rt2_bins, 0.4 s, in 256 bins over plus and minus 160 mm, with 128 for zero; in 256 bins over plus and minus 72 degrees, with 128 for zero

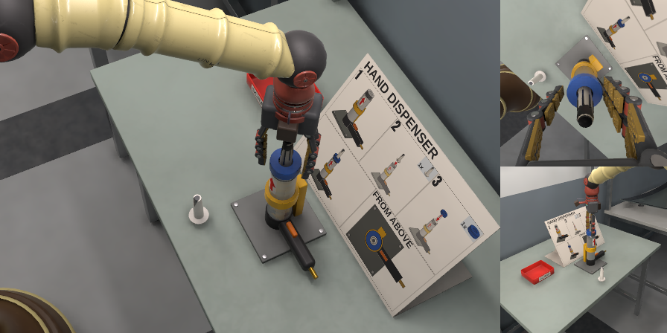R 643 -472 1000, 0 0 -100, 48 -88 0, 68. Camera 96 -819 2041, 41 32 -86, 65 -76 2

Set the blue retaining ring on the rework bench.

0 128 128 128 127 128 103 201
